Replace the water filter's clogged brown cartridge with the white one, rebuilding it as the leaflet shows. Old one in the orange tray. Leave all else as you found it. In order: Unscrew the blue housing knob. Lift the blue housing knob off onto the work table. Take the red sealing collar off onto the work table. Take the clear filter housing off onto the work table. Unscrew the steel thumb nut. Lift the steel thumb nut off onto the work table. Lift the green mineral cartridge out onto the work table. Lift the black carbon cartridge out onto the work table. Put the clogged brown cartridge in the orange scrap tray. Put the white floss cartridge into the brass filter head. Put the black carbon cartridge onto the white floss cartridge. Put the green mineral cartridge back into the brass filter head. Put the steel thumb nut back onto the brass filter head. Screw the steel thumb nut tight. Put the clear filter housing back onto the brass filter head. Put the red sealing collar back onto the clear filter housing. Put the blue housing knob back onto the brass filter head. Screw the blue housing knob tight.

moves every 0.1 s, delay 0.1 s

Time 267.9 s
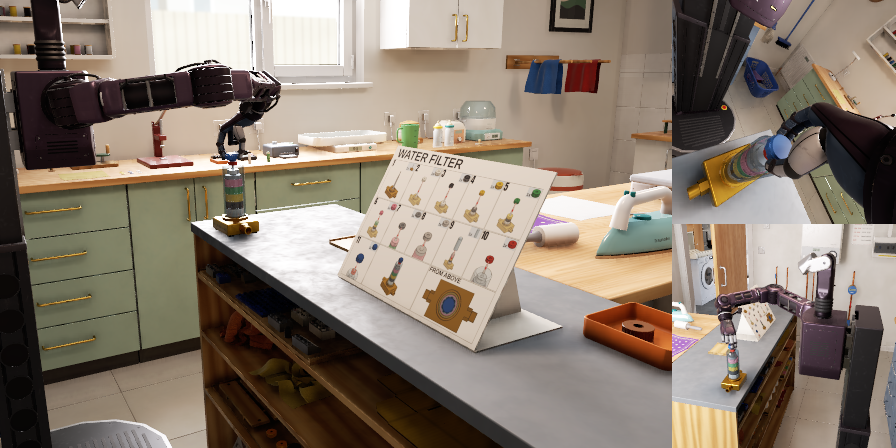C514 R434549659498600500410498543031t514517604i520561605m505561605r492534554l482533549e435503590

R498500500499526499500t499517496l501500498e496494477
R499500501499540499500t500517496m500491498r500500498l501500498
R499500501499550499500r500500498
R499500501500554499500t502517496i499494499r500500498l500500498e488483465
R499500501500554500500
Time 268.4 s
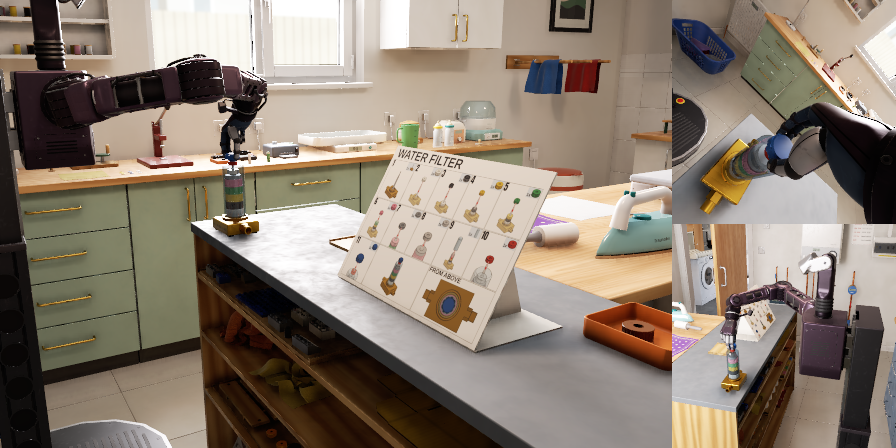C514 R434549659500600499460500591030t512518604i520561605m506561605r492534551l483533546e431498575

R500500501501550500500t502516496m499491497r500500498l500500498
R500500501501546500500e490474494
R500500501500543500500
R499500501499544500500r500501498l500501499e496479510
R500500501499545500500
